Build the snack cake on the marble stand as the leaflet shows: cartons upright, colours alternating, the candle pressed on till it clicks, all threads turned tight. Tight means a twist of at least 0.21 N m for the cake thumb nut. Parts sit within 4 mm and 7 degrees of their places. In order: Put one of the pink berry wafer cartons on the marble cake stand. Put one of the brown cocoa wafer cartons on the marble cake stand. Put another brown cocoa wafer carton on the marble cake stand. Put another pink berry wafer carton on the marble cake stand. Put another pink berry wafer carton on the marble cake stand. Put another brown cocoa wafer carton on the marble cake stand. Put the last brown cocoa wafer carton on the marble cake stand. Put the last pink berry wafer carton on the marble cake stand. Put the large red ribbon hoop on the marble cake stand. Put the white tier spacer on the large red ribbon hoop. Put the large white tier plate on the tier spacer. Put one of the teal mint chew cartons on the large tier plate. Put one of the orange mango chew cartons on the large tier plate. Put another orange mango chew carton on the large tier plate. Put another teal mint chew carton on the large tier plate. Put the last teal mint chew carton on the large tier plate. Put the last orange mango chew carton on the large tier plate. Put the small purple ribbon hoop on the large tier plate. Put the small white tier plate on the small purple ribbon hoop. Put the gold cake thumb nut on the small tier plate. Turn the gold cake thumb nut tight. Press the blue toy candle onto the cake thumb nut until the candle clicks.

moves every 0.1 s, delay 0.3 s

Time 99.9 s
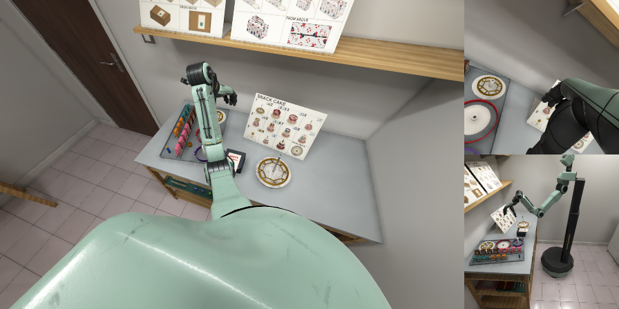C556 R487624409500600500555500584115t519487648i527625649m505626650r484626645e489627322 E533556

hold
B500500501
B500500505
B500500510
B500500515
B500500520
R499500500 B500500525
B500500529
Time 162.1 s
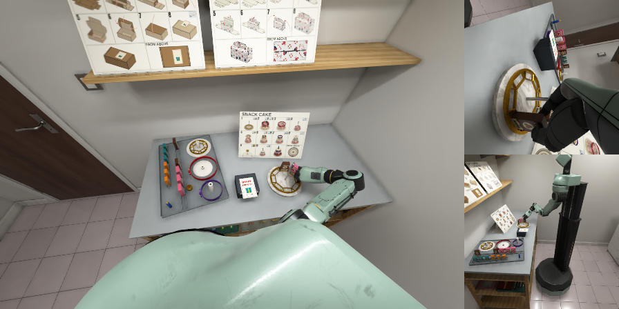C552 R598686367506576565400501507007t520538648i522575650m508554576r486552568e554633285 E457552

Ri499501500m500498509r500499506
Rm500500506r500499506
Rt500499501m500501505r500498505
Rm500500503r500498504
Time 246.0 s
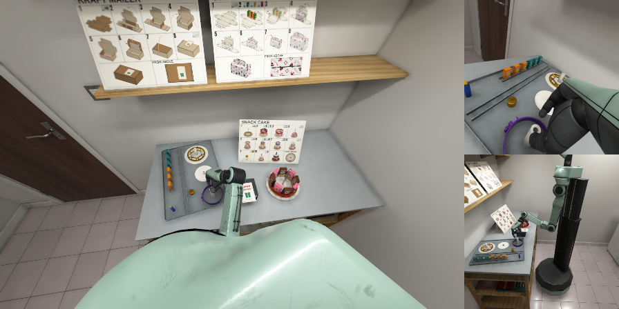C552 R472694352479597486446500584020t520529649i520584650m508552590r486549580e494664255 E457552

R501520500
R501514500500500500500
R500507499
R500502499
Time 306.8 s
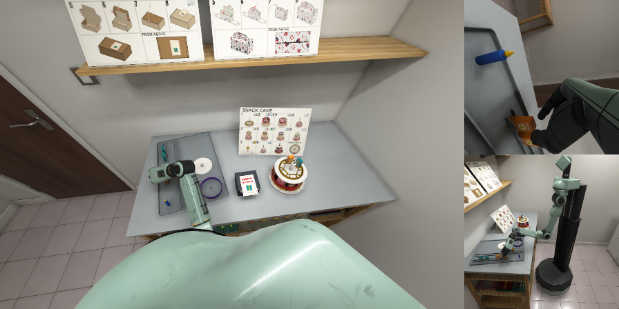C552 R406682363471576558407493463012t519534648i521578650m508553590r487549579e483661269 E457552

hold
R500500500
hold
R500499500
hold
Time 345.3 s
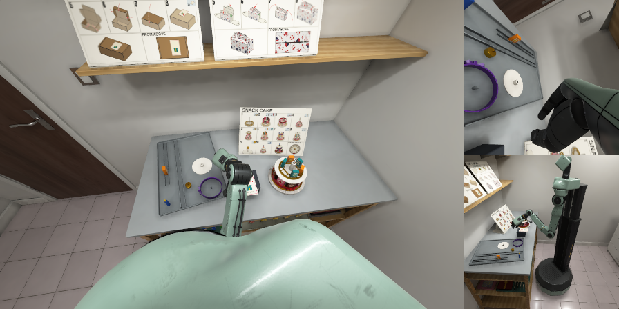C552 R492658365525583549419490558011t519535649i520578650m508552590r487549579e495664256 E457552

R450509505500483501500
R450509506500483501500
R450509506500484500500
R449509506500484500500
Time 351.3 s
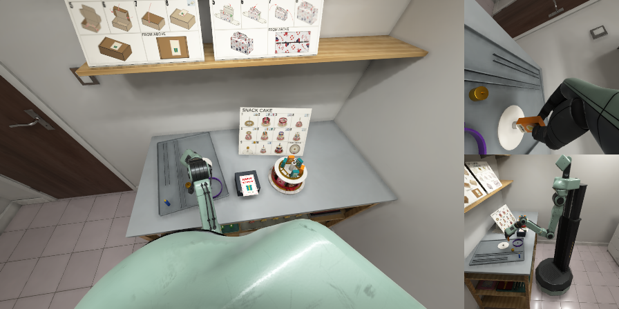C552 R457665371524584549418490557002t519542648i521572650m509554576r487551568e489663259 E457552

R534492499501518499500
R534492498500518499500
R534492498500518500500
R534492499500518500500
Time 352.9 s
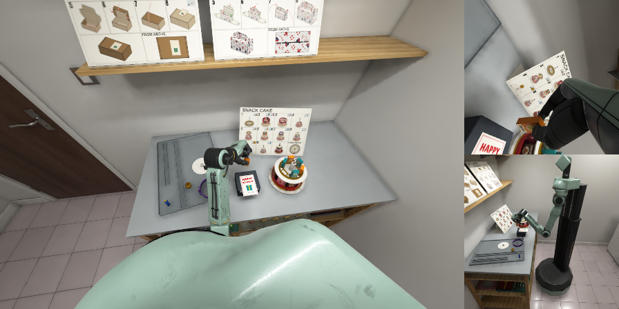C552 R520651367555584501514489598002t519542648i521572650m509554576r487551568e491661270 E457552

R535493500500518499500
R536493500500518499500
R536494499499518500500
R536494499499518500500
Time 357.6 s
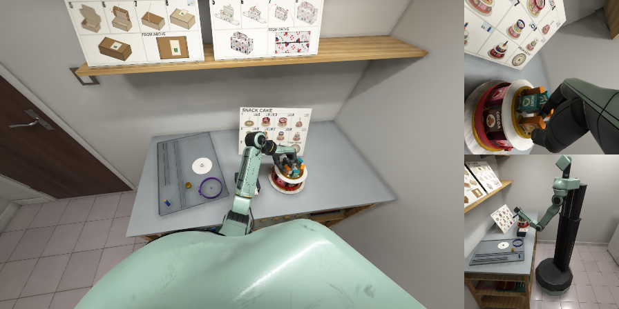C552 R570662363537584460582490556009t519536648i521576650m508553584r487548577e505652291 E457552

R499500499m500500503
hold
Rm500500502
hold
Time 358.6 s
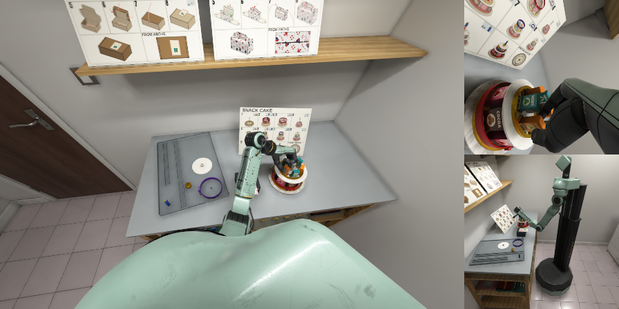C552 R570662362537584460582490556009t519536648i521576650m508552590r487548579e505653291 E457552

R500474500e501478502
R500477500e500479501
R500480500e500480500
R500480499e500480500
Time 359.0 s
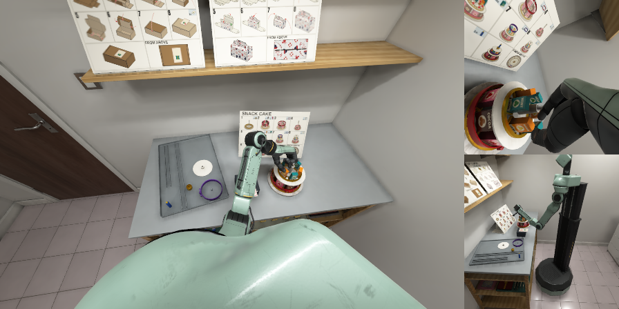C552 R570661362538584460582490556009t519536648i521576650m508552590r487548579e505652291 E457552

R500480499e500480500
R500480500e500480500
R500480500e500480500
R500479500e500480500
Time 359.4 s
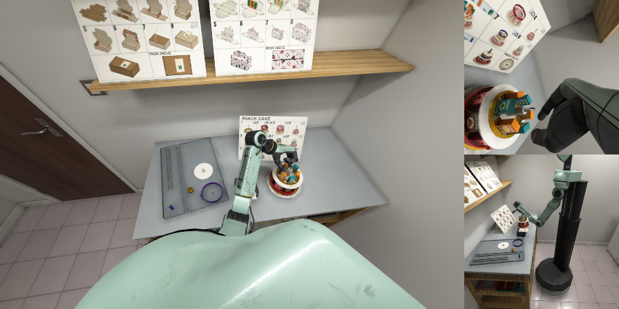C552 R570660362537584460582490556009t519536648i521576650m508552590r487548579e505652291 E457552

R500481500e500480500
R500481500e500480500
R500481500e500480500
R500482500e500480499
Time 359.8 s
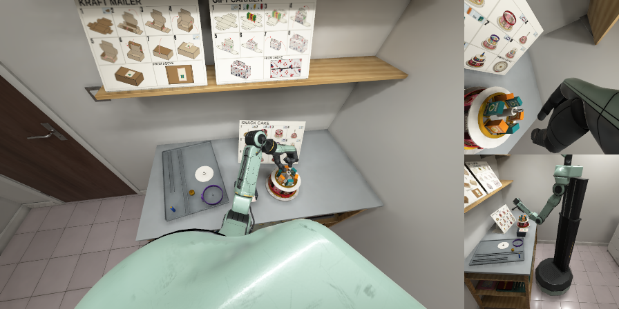C552 R570660362537584460582490556009t519536648i521576650m508552590r487548579e505652291 E457552

R500486500e499481497
R500492500e499489498
hold
hold
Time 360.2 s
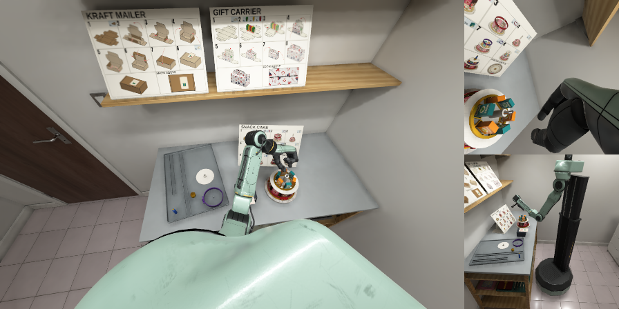C552 R570661362537584460582490556009t519536648i521576650m508552590r487548579e505652291 E457552

hold
hold
hold
R485500497499496500500t500496500i499504500
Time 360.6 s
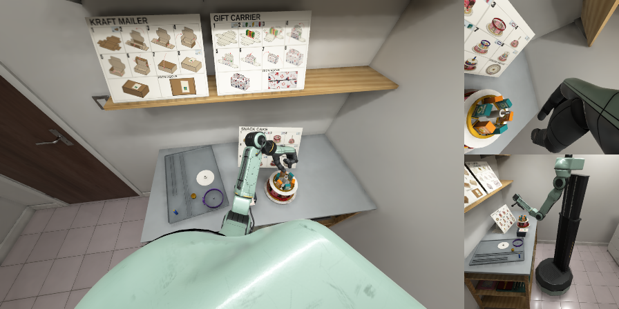C552 R570662362537584460582490556009t519536648i521576650m508552590r487548579e505652291 E457552

R470502495498491499500t501492500i499508500
R459508494497487499500t501489500i499510500
R453515493497486499500t500489500i499511500
R451520492497485499500t500491500i500509500
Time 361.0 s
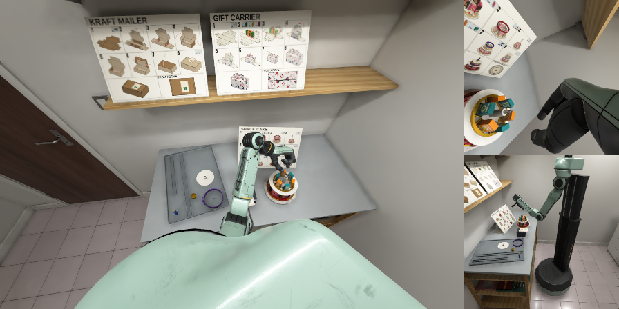C552 R565662362539583461580490560012t519534648i520578650m508552590r487549579e503653289 E457552

R452522492496485499500i500505500
R453524493496485499500
R452524493497485499500
R451525492497485499500
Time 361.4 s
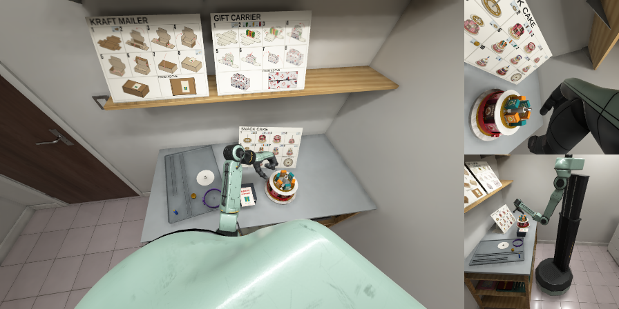C552 R545669359549581468564491576031t519522648i520591650m508552590r487549579e496659277 E457552

R451525492497485499500
R452526492497485498500
R453527493498486498500
R454527493498486499500
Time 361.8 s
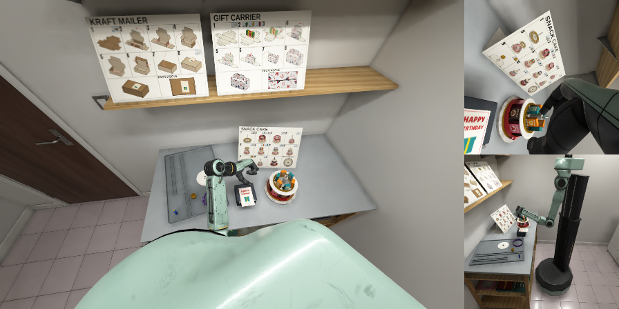C552 R524679356558578476544494589033t520520648i520592650m508552590r487549579e491663262 E457552

R453527492498485499500
R453527492498485498500
R454528492498486498500
R454528493498486498500
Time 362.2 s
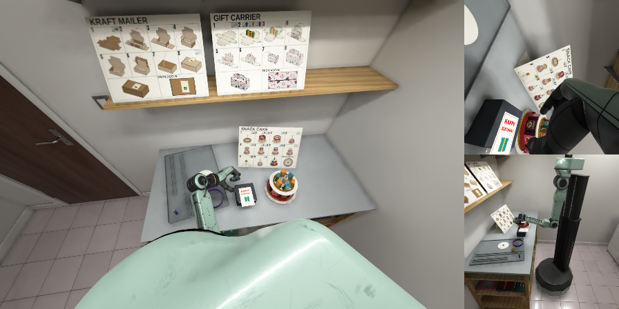C552 R504690353566574488523496597033t520520648i520592650m508552590r487548579e490664252 E457552

R454529493498485498500
R455529492499485498500
R456529492499486499500
R457530493499487499500
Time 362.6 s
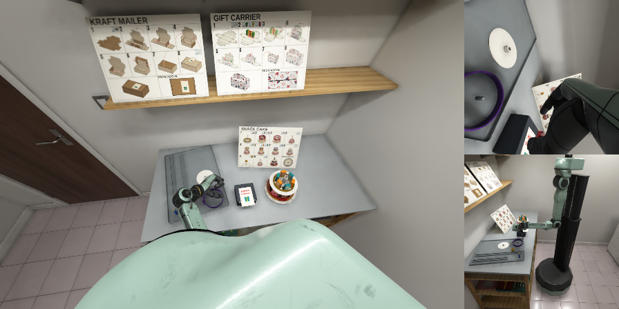C552 R483702350571571501501498600033t520520648i520592650m508552590r487548579e491664247 E457552

R459530494499487498500
R465528495499489499500
R474524496500492500500
R487515498500495500500
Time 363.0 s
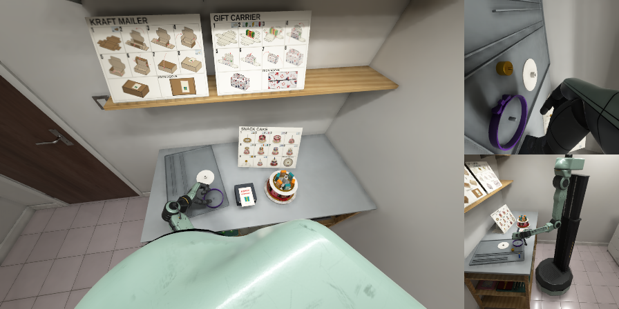C552 R464715348572568515480499598033t520520648i520592650m508552590r487548579e491664247 E457552

R496505499
hold
hold
hold
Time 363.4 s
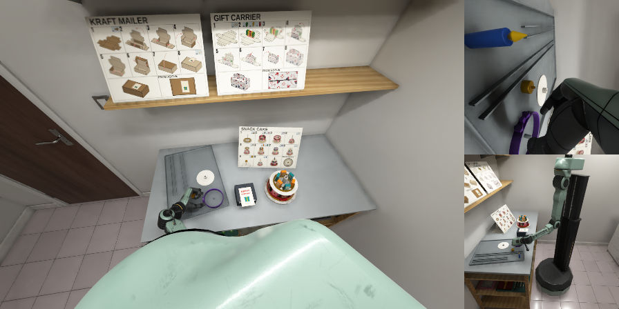C552 R455723346572566523470500595033t520520648i520592650m508552590r487548579e489664249 E457552

hold
R500500501
hold
hold
hold
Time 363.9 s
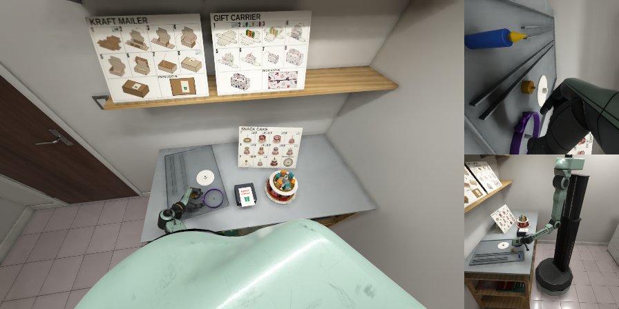C552 R455723346571567523469500595033t520520648i520592650m508552590r487548579e489664248 E457552

R500512500
R500522500500501501500
R500521500
R500515500
R500508499
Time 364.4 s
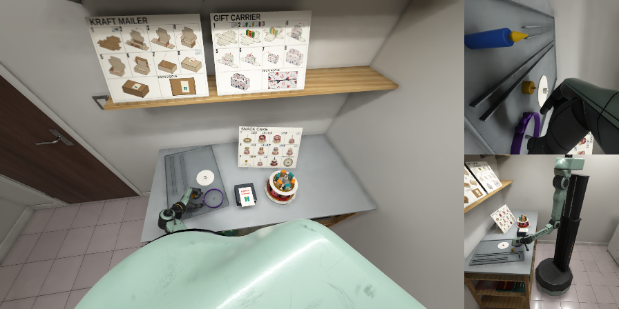C552 R455725346571567523470500595033t520520648i520592650m508552590r487548579e488664249 E457552

R500503499
hold
hold
Rt500502500i500498500
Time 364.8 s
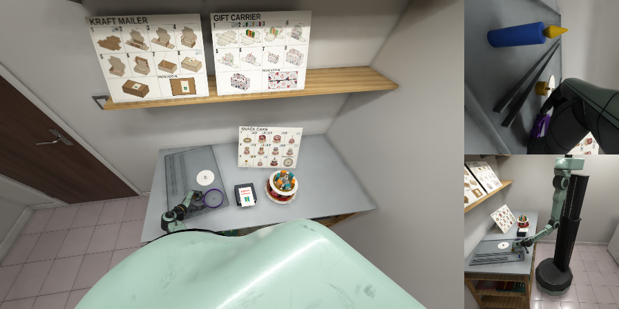C552 R455732346571567522470500596033t520520648i520592650m508552590r487548579e487664250 E457552

Rt500505500i500495500
Rt500505500
Rt500504500i500495500
Rt500503500i500495500
Rt500505499i500494499m500500499
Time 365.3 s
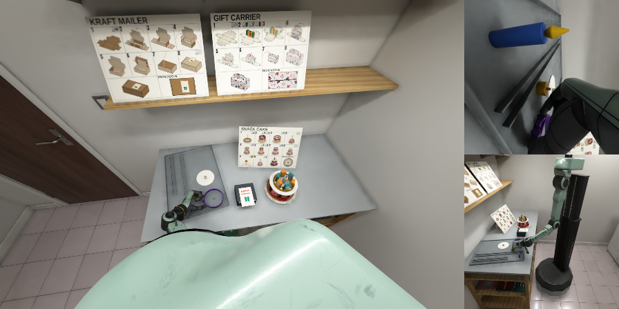C552 R455732346571567522470500596030t520522648i520590650m508552590r487548579e487664250 E457552

Rt500512498i501488497m500500496r500500497
Rt501519496i502482495
R500497500m500500496r500500496
R500484501t502520496i503482496m500500496r500500497
R503471503500499500500t501519496m500500496r500500497
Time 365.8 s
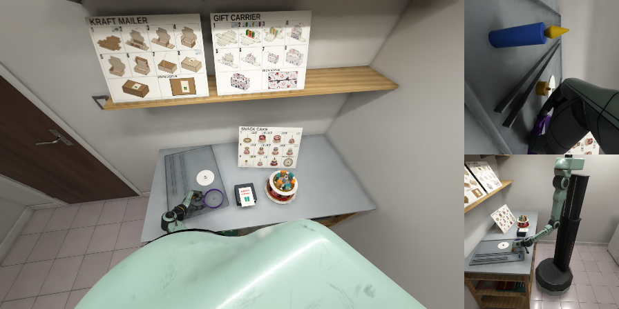C552 R455732346571567522470500595025t520525648i520586650m508552588r487549578e487664250 E457552

R514466511500496500500m500500496r500500497
R526467519500492499500m500500496r500501497
R535470523501490499500m500500496r500501497
R539474523501489500500
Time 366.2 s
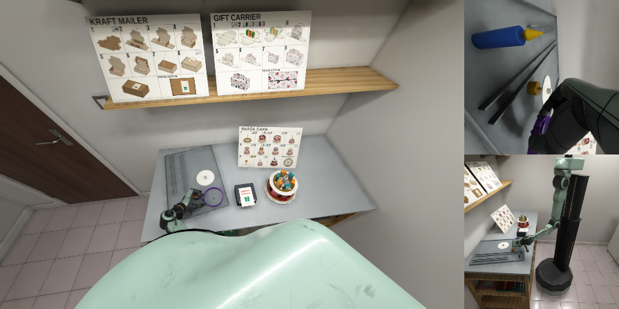C552 R455726347570568523470500595024t520526648i520585650m508553583r487549574e489664249 E457552

R539478521501488500500m500501497r500501497
R538480519501489499500
R536482515501490499500
R534484513501490499500r500501499
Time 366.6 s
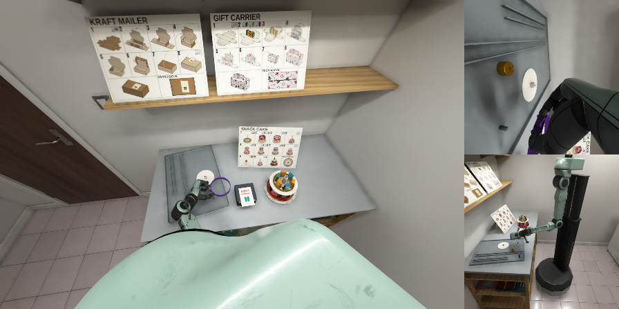C552 R469712357566568532456500590024t520526648i520585650m508553578r487550570e495664241 E457552

R533485511501490499500
R532486509501491500500
R531487508501492500500
R531487507501492499500
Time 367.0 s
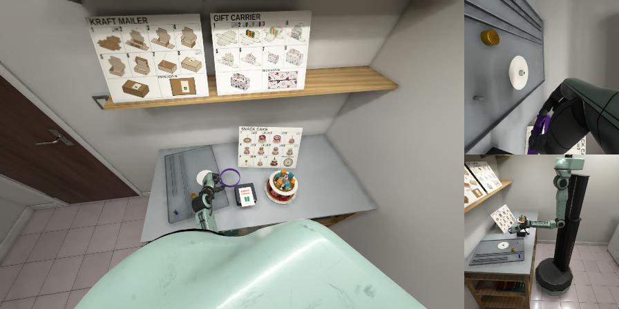C552 R485704364560567543442500581025t520526648i520585650m508554576r487551568e496664235 E457552

R531487506501491499500
R532489505500491499500
R533489504500491499500
R535488503500491500500
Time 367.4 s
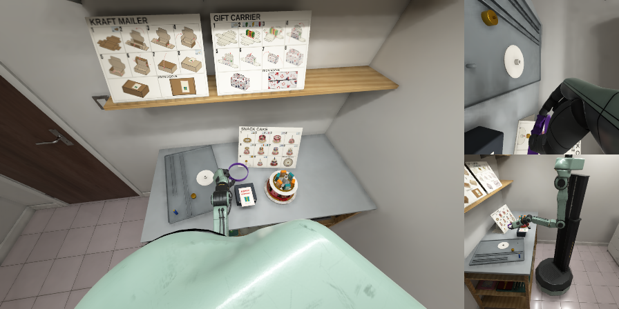C552 R499698369554567552431499573025t520526648i520585650m508554576r487551567e493664234 E457552

R538487502500490500500
R540487501500489499500
R542488499500488499500
R545489497500488500500
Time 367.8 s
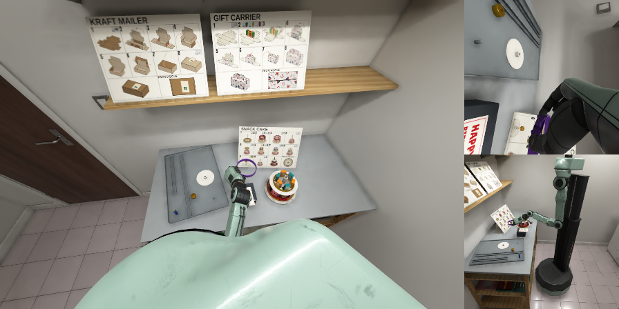C552 R513693371546566559421499562025t520526648i520585650m508554576r487551567e491664238 E457552

R548489494500487500500
R551489491499486500500
R552491488499486500500
R553493486499486500500
